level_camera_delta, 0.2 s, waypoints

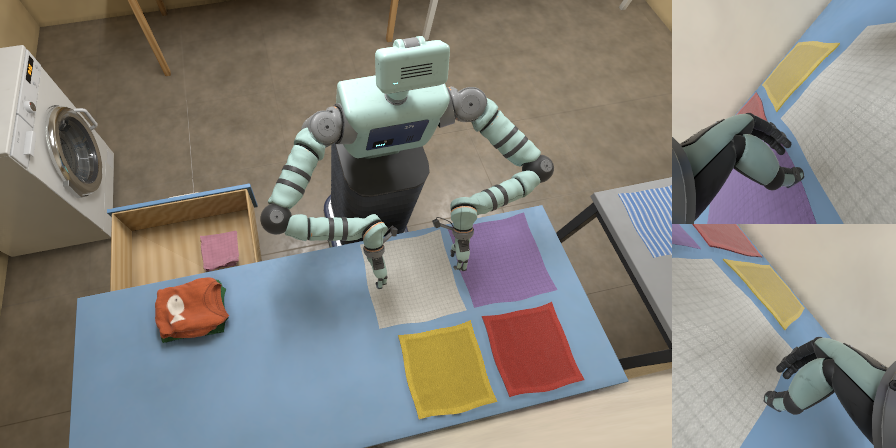R 146 1280 412, -1 100 0, 22 0 -98, 29, tips 13 19 104, 17 60 105, 3 60 105. L 407 1280 469, 0 100 0, -22 0 98, 29, tips 12 -19 104, 18 -61 105, 4 -60 105. Base. Camera 2147, 0 90 43, 100 0 0

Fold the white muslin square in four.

R498500500500500499499t500500500i500500500m500499500 L498499500500500500499t500500500i500500500m500501500
